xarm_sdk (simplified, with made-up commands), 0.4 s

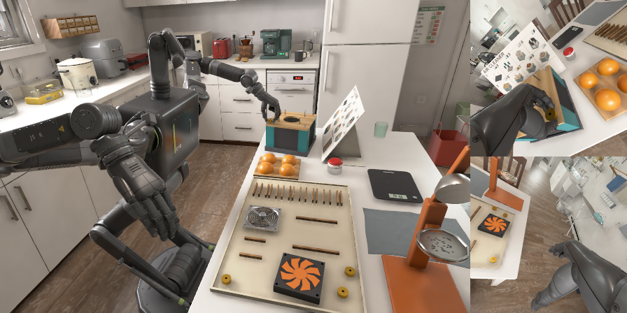R 274 -456 1068, 0 0 -100, 94 -35 0, 96, tips 15 -12 123, 21 106 124, 4 106 125, -13 107 122, -28 104 102. L 303 493 922, 0 0 -100, -100 -8 0, 20, tips 16 -28 124, 24 -63 125, 7 -63 125, -10 -43 55, -22 -42 51. Base. Camera 600 -840 1452, -31 83 -47, 95 32 -6
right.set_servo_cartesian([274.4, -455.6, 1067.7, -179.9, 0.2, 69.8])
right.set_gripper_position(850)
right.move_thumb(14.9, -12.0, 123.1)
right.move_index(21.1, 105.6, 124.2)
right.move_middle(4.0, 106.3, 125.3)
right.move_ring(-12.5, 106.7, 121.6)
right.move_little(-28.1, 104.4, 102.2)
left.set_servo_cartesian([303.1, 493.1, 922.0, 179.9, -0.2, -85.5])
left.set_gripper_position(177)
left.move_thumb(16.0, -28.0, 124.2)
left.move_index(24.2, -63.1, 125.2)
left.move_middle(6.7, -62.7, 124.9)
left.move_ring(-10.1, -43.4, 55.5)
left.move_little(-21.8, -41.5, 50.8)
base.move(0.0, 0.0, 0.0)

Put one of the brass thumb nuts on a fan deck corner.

right.set_servo_cartesian([274.2, -455.9, 1067.7, -179.9, 0.2, 69.8])
left.set_servo_cartesian([303.6, 493.2, 918.4, 179.9, -0.2, -85.5])
left.set_gripper_position(44)
left.move_thumb(17.3, -41.9, 120.2)
left.move_index(23.0, -55.9, 123.2)
left.move_middle(6.3, -56.0, 122.3)
left.move_ring(-10.2, -43.7, 55.3)
left.move_little(-21.4, -41.5, 50.8)
base.move(-0.1, 0.1, 0.0)
